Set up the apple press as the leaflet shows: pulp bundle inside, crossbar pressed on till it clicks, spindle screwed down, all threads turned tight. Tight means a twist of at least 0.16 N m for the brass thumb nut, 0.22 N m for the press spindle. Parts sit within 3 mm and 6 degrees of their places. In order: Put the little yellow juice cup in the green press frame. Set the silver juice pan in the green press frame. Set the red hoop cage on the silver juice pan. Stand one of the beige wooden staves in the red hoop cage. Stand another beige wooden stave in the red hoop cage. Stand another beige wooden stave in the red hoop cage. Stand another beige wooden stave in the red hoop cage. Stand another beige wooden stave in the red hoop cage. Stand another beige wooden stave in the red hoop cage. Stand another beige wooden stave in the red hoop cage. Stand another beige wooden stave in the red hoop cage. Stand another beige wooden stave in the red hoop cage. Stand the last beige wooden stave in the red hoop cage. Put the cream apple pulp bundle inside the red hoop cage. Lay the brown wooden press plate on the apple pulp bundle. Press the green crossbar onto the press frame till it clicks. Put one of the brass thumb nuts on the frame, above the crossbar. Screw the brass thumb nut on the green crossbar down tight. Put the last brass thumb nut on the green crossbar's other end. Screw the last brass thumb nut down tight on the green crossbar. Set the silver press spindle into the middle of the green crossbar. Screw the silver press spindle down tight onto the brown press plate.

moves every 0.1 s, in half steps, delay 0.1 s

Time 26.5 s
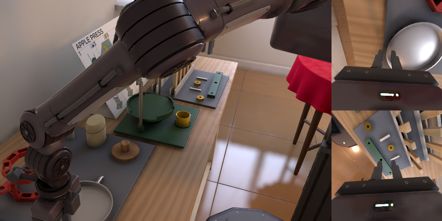C534 R548625550500600500427500568024e612519560 L451660361500600500528500596022e503537347

hold
hold
L503498500500500500478
hold
hold
hold
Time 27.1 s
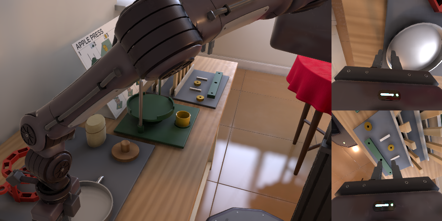C534 R548625550500600500427500568024e612519560 L451661361500600500527500596022e502538347

hold
hold
L503496500
L503488500
L503476500
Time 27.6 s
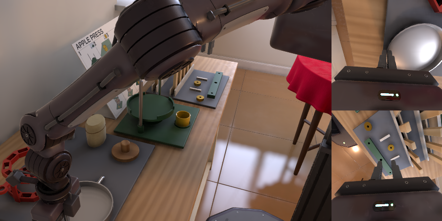C534 R548625550500600500427500568024e612519560 L451661361500600500527500596003e502538347

L501450504500502500500
L504426513
L508408523501506501500
L510400534501512501500
L511402550501516499500
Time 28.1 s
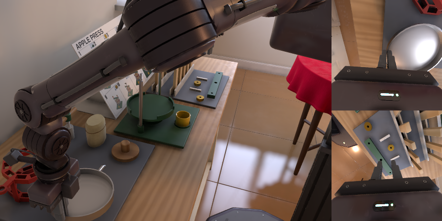C534 R548625550500600500427500568024e612519560 L452647363500600499530501595003e507531341

L512408563501520499500
L513416573500524500500
L517424580501528499500
L518432587501530499500
L520438591500530500500
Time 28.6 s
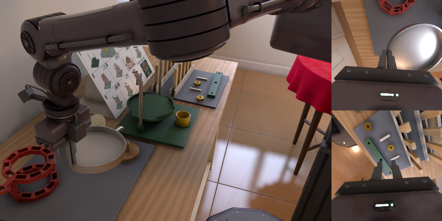C534 R548625550500600500427500568024e612519560 L455623380499600499550501587003e509526338

L520444594500530500500e462490538
L522448597501532499500e459486544
L522452600501534499500e459484552
Re496500498 L522458600500534500500e456474564
L521460601500534500500e457458574
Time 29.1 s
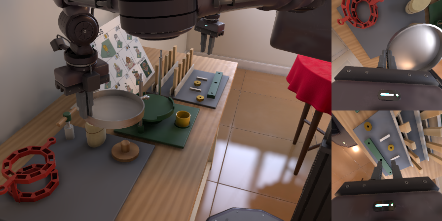C534 R548625550500600500427500568024e612518560 L460608407498600498574502567003e500523348

L521464601500536500500e461450581
L524468604500536500500e466444587
L524470604501536499500e474440593
L522472603503536500500e481448597
L521476601501536501500e486468596
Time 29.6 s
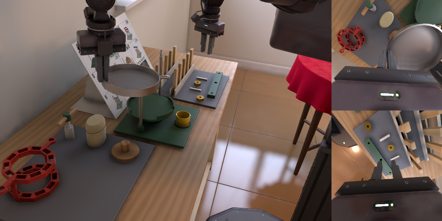C534 R548625550500600500427500568024e612518560 L465599435497600498592503538003e491509370

L521482604500536500500e488484599
L524486604501536499500e494490602
L522490605503536500500e501492600
L522492605503536500500
L524498604500536500500
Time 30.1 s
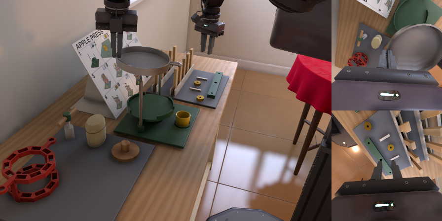C534 R548625550500600500427500568024e612518560 L470595465496600499600504504003e489503396

L524508601500536500500
L520530591501532501500
L516552573503526500500
L509578538501516499500
L501598507
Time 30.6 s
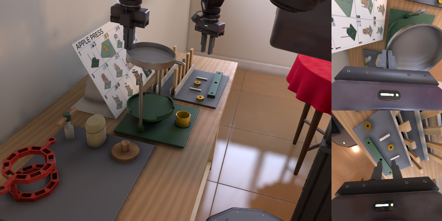C534 R548626551500600500427500568024e612518560 L476602492495600501596505472003e494507422

L499606493
L499602490
L502592493
L502578493
L503558494
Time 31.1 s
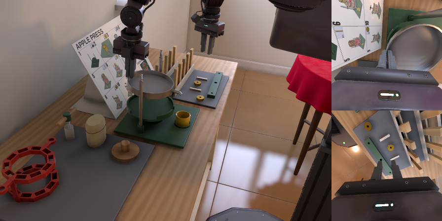C534 R548625550500600500427500568024e612518560 L476630493495600501595505470003e496524429

L500538494
L500522494
L503510494
hold
hold
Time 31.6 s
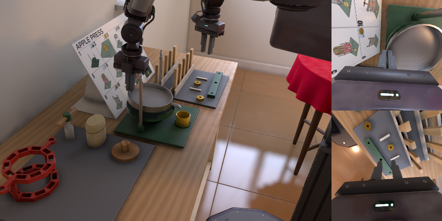C534 R548625551500600500427500568024e612518560 L476641493495600501595505470003e497531431

hold
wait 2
L502496493
L500496492
hold
hold
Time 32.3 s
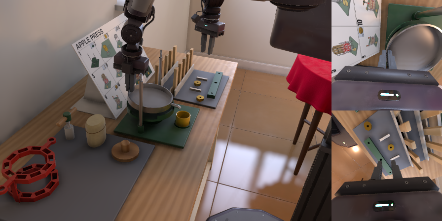C534 R548625551500600500427500568024e612518560 L476641493495600501595506470003e497531430

hold
L503500497500498497500
L502504496
L502508496499498499500
L502510496499498499500
L504510496
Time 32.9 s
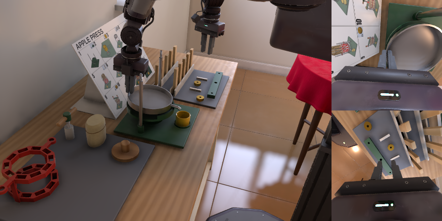C534 R548625551500600500427500568024e612518560 L476643493495600501596505472003e498532431

L506508495
L506504495500500497500
L506504495499500496500
L503506494497500494500
L502508496499500493500
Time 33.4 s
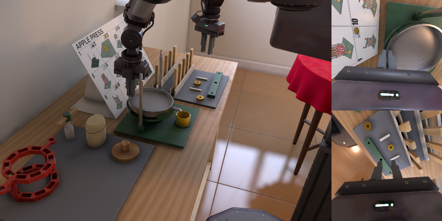C534 R548625551500600500427500568024e612518560 L476646493497600500596503472003e499534432

L500510497497500491500
L502510496497500491500
L500504497
L502502496499500496500
hold
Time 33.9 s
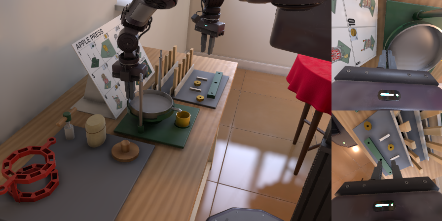C534 R548625551500600500427500568024e612518560 L476649493502600499596497472003e501538435

hold
hold
L500498494500500500517
hold
hold
hold
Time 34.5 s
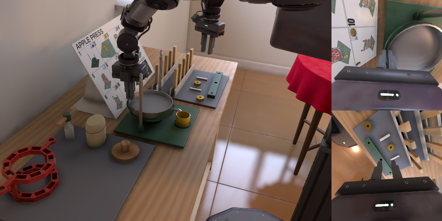C534 R548625551500600500427500568024e612518560 L476649493503600499596497472012e502539436

L504498496
hold
L502494496
L502486496
L499476490500496500516
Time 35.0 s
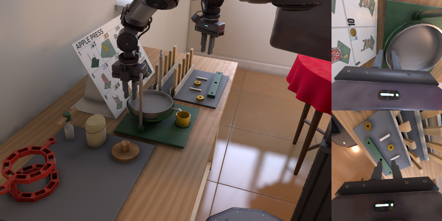C534 R548625551500600500427500568024e612518560 L476649493503600498596497472020e502539436

L496464481500488500500
L491464473500478500500
L487472463500470500500
L484480457500464500500
L483486458501462499500
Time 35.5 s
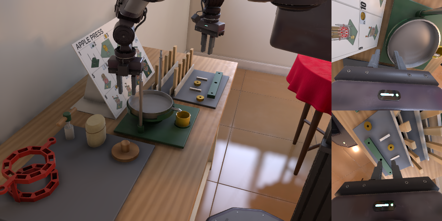C534 R548625551500600500427500568024e612518560 L473641487503600499600497491036e496533428

L486488459500464500500
L486490459500464500500
L484490460500464500500
L484490457500464500500
L484490457500464500500
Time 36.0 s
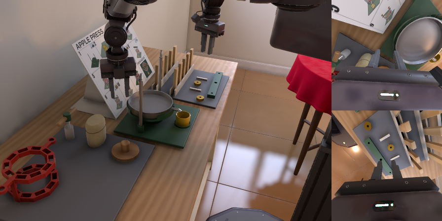C534 R548625551500600500427500568024e612518560 L469638476503600500596497526036e490532416

L482492457500466500500
L484494460500466500500
L484494460500464500500
L484494460500464500500
L483494458499464501500
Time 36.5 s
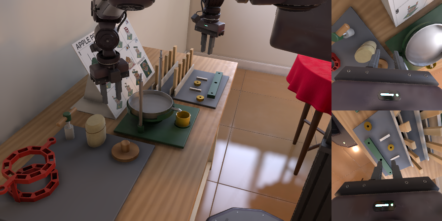C534 R548625551500600500427500568024e612518560 L463636465502600501582497558036e488532404

L486494459500464500500
L483494458500464500500
L483494458500464500500
L484494460500464500500
L484496460500464500500
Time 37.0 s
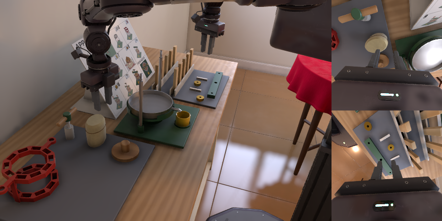C534 R548625550500600500427500568024e612518560 L458635454502600502557498582036e487532394

L484496460500466500500
L486496459499466501500
L484496460499464501500
L484496460500464500500
L484498460500464500500
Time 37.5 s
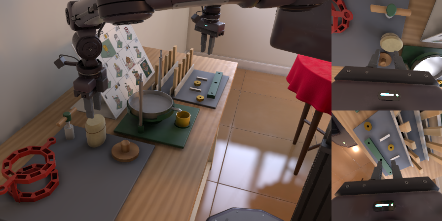C534 R548625550500600500427500568024e612518560 L454634443501600502525498597036e487533385

L484498460500464500500
L484498460500464500500
L484498460500464500500
L484496460500464500500
L484496460500464500500
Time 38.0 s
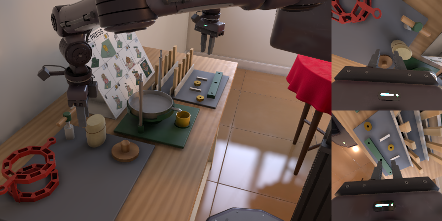C534 R548625550500600500427500568024e612518560 L448634432500600502490498600036e488534377

L486500461500466500500
L486500461500466500500
L484498460499464499500
L484498460499464499500
L486500461500464500500
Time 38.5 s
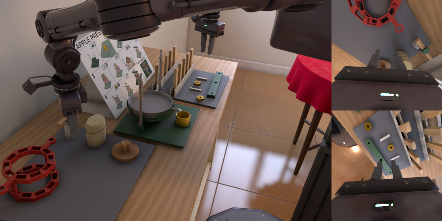C534 R548625550500600500427500568024e612518560 L443634421500600501457499590036e490534371

L486500459499464501500
L484500460499464501500
L486502461500464500500
L486502461500464500500
L486504461500464500500e500502500
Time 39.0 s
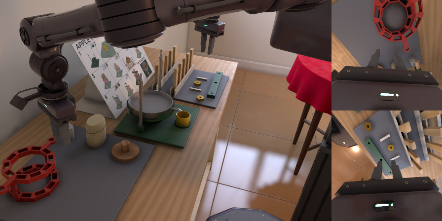C534 R548625550500600500427500568024e612518560 L439635410500600501428499570036e491535367

L486504461500464500500e499500501
L484504460500464500500
L486506461500466500500
L487512463500468500500
L488520467500470500500
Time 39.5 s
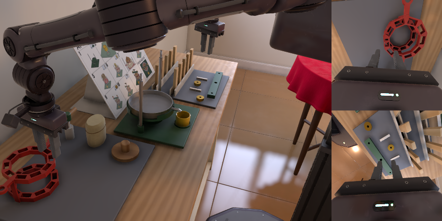C534 R548625550500600500427500568024e612519560 L434637400500600501409500541036e492536365

L494522479500480500500
L499516493499492501500
L501508499
hold
L504498502
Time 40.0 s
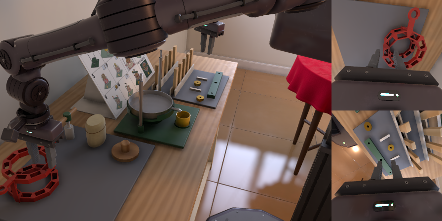C534 R548625550500600500427500568024e612519560 L432642396500600500404500530036e492539366

hold
hold
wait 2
L506498503
hold
hold
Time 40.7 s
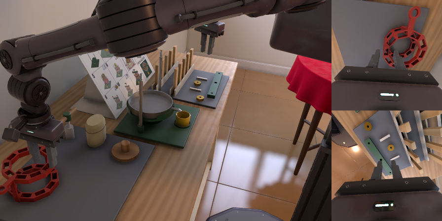C534 R548625550500600500427500568024e612519560 L432642396500600500405500530036e492539366

hold
L503504500
L503512500
L504522502
L504528502
L504522499500500500500
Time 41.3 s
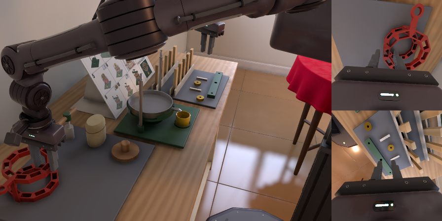C534 R548625550500600500427500568024e612519560 L432646397500600500405500530036e492541368

L503512500
L504506499
hold
hold
L503496500500500500473
hold
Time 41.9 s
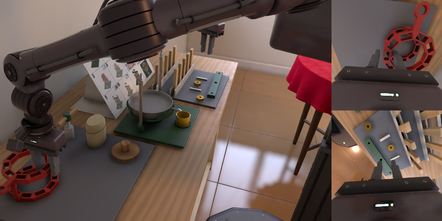C534 R548625550500600500427500568024e612519560 L433649396500600500405500530036e492543369

hold
hold
hold
hold
L503496500
L503490500
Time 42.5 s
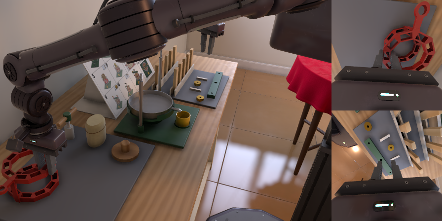C534 R548625550500600500427500568024e612519560 L433649396500600500405500530019e492543370

L506478503
L514458515
L527442529
L540428545
L551424554
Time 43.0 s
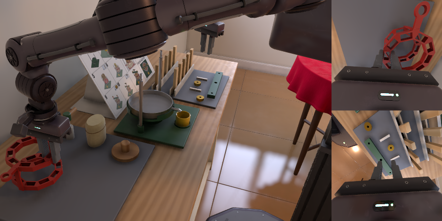C534 R548625550500600500427500568024e612519560 L436640401500600500405500530019e493539365

L553426560
L555430564e497478500
L556432565e496474504
L557434567e491468511
L562436566e488462519
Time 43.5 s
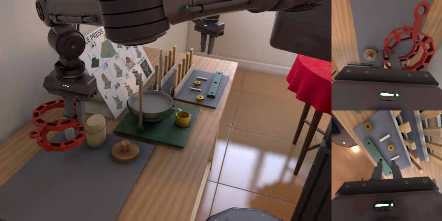C534 R548625550500600500427500568024e612518560 L451621418500600500405500530019e493532361

L561434568e485452528
L559438568e485450533
L560442567e487448539
L563442570e489440549
L563444570e491438555
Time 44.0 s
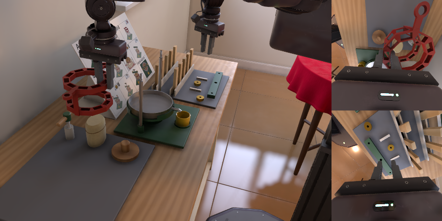C534 R548626550500600500427500568024e612519560 L467605436500600499405500530019e490519368

L561446571e495434559
L563450570e501434565
L564452571e508432570
L566456573e509448571
L567462574e510460572
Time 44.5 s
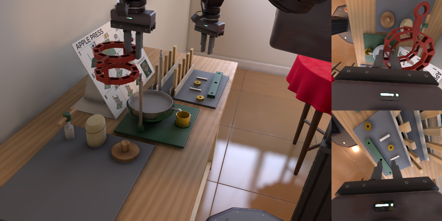C534 R548625550500600500427500568024e612518560 L485591456500600499404500530019e490500384

L568468576e515464577
L568482576e514478580
L567500574e513498584
L559530563e507518578
L545556548503498500500e505534569
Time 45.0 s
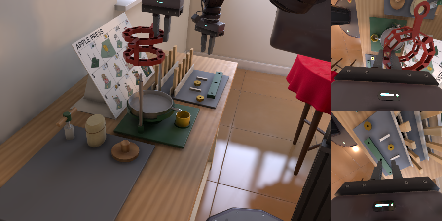C534 R548625551500600500427500568024e612518560 L503588478500600499405500530019e494493406

L526568528e500542550
L508568506501500501500e493548528
L499554496
L500536494
L500520497
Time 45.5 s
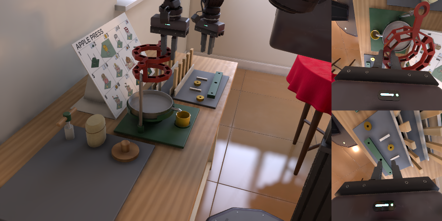C534 R548625551500600500427500568024e612519560 L508605483501600500404501529019e493504417

L501508499
hold
L500498497
hold
hold
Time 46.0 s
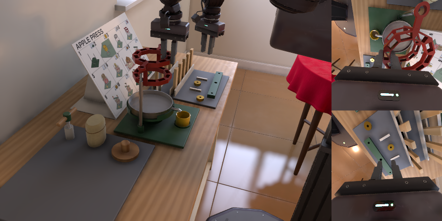C534 R548625551500600500427500568024e612519560 L508608483500600500404500529019e493506418

hold
hold
L500496494
L499496493
hold
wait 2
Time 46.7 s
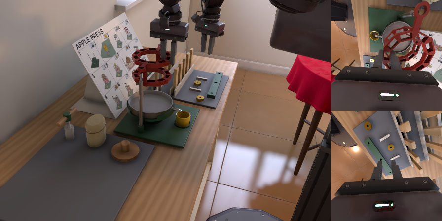C534 R548625551500600500427500568024e612519560 L508608483500600500404500529019e493506417

L500500497
L500504497
L500510497503500503500
L500514497
L500522494
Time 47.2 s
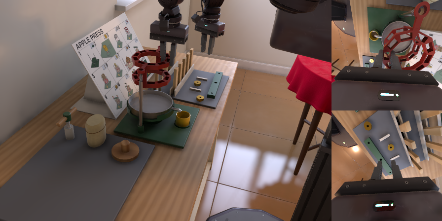C534 R548625551500600500427500568024e612519560 L508610483500600501404500529019e493507418

L500526497
L500526497
L500526497
L500538497
L503550497
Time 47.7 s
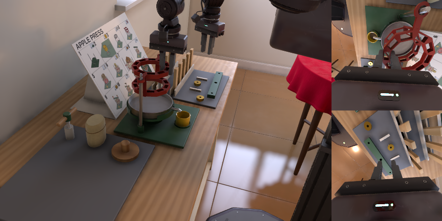C534 R548625551500600500427500568024e612519560 L507619483500600501404500529019e492512419

L502554496e504532519
L500550497e505528517
L500542497e505526517
Re490500498 L500532497
L500522497
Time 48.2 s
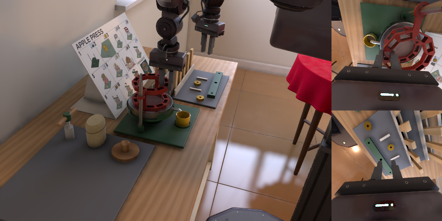C534 R548625551500600500427500568024e612518560 L507633483500600500404500529019e493520423

L502514496
L499500499
hold
L502498496
hold
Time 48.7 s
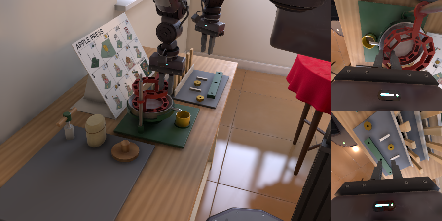C534 R548625551500600500427500568024e612518560 L507636483499600501404499529019e493523423

L500500497500500500515
hold
hold
hold
hold
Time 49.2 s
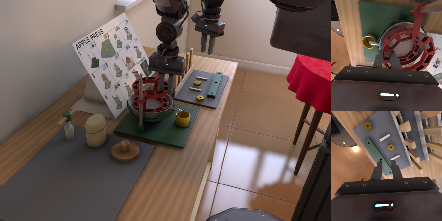C534 R548625551500600500427500568024e612518560 L507636483500600500404500529021e493523424

hold
hold
L503492497
L502482496500500500540
L492464486e495474486
L480450475e491460473
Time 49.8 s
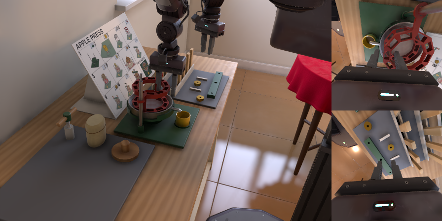C534 R548625551500600500427500568024e612518560 L507634483499600500404499529048e493522423

L463452455500502500500
L444460437500504500500
L432472430500504500500
L424482431500506500500
L420490438
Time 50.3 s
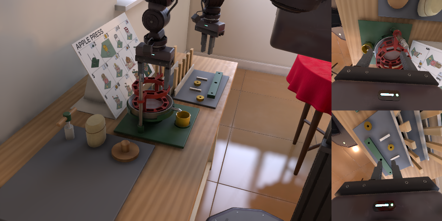C534 R548625550500600500427500568024e612519560 L495623470499600501405499531074e489512407

L417494444499504499500e493504446
L414498449500504500500e496512460
L408502455500504500500e495522469
L405506460500504500500e496524484
L406512467499504501500e497528503
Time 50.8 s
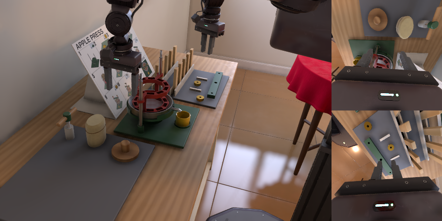C534 R548625550500600500427500568024e612518560 L471622455500600500407500536074e487514393

L405516474499504501500e497534517
L409520481500504500500e499530537
L421526489501504501500e500532544
L438528495500504503500e504544545
L465524495
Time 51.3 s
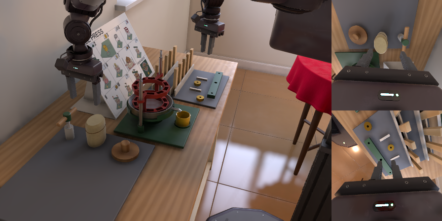C534 R548625550500600500427500568024e612519560 L445628449501600500408501539074e486522397

L489516497
L499508499
hold
hold
hold
